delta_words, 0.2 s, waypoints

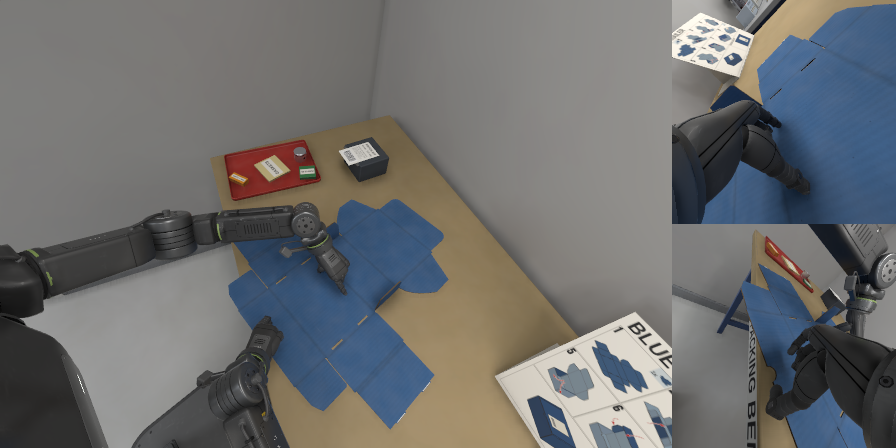R -145 733 183, 2 99 11, 14 -11 98, 31, tips 12 10 91, 13 70 92, 5 36 63, -8 34 56, -18 33 50. L 7 740 343, 1 100 0, -73 0 68, 56, tips 11 8 104, 10 -85 105, 5 -37 56, -8 -35 50, -18 -34 45. Base. Camera 1571, 2 81 58, 100 -2 0

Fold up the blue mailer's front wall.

R right 5 down 10 tipright 1 open 1t500500500i500500500m500500500r500500500l500500501 L left 2 down 12 tipleft 1 close 14t502496501i502502501m500501502r500500502l500501502 B500500500
